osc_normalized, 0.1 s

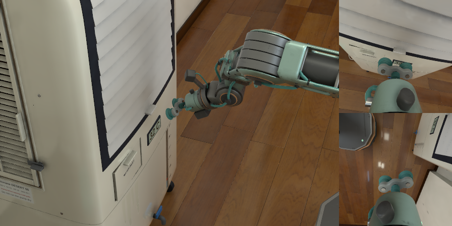R 531 -227 830, 1 3 -100, 92 38 2, 40. L 702 60 593, 84 1 -55, 1 -100 -1, 40. Camera 245 1192 1526, 30 -73 -61, -93 -37 -1

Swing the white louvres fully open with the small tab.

[0.000, 0.000, 0.000, 0.000, 0.000, 0.000, -1.00, 0.038, -0.010, -0.051, -0.008, -0.045, 0.001, -1.00]
